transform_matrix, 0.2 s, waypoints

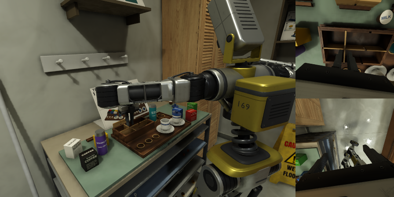R 288 -369 197, 0 0 -100, -81 -58 0, 110. L 362 406 99, 0 0 -100, 28 -96 0, 16. Base. Camera -416 545 501, 90 -30 -31, -32 -95 -4
right matrix: 0.582 -0.813 0.003 0.288 -0.813 -0.582 -0.004 -0.369 0.005 0.000 -1.000 0.197; gripper: 0.110
left matrix: 0.960 0.281 0.002 0.362 0.281 -0.960 0.001 0.406 0.003 -0.001 -1.000 0.099; gripper: 0.016
base: 0.000 0.000 0.000

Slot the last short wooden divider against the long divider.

right matrix: 0.582 -0.813 0.002 0.289 -0.813 -0.582 -0.004 -0.369 0.004 0.001 -1.000 0.197
left matrix: 0.993 -0.116 0.003 0.398 -0.116 -0.993 0.000 0.422 0.003 -0.001 -1.000 0.108
